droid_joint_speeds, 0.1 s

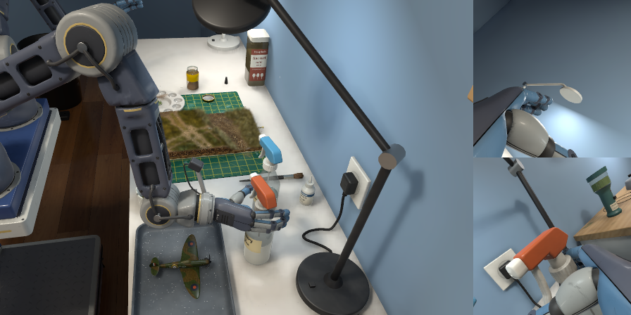R joints 12 54 -12 117 -9 -76 97, 792 -298 894, 89 44 -12, 44 -90 0, 81, tips 13 -10 103, 18 89 104, 3 90 105, -10 90 102. L joints 95 48 34 134 118 88 -112, 536 442 1039, 89 -42 17, -33 -86 -38, 81, tips 13 10 103, 18 -89 104, 3 -89 105, -11 -90 102. Torso joints 486. Camera 588 -832 1458, 19 76 -63, 98 -20 5

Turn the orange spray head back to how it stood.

[0.05, -0.02, -0.02, 0.07, -0.06, -0.06, 0.01, 0.00, 0.000, 0.000, 0.000, 0.000, 0.000, 0.000, 0.000, 0.000, 0.000, 0.000, 0.000, 0.000, 0.00, 0.00, 0.00, 0.00, 0.00, 0.00, 0.00, 0.00, 0.000, 0.000, 0.000, 0.000, 0.000, 0.000, 0.000, 0.000, 0.000, 0.000, 0.000, 0.000, 0.000]
